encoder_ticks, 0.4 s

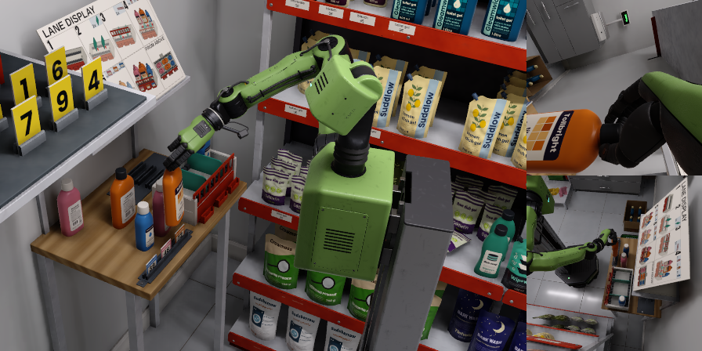R joints -23 106 114 21 41, 498 -281 1144, 64 13 -76, 10 96 25, 26, tips 16 26 124, 24 65 125, 7 67 124, -10 43 56. Torso joints 784. Base. Camera 57 1075 2125, 12 -81 -58, -98 -19 7
1788,3255,3347,2290,2514,26,16,26,124,24,65,125,7,67,124,-10,43,56,784,0,0,2048

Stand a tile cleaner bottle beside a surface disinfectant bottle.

1779,3277,3106,2637,2469,11,16,42,120,23,57,123,6,60,122,-10,43,56,784,0,0,2048
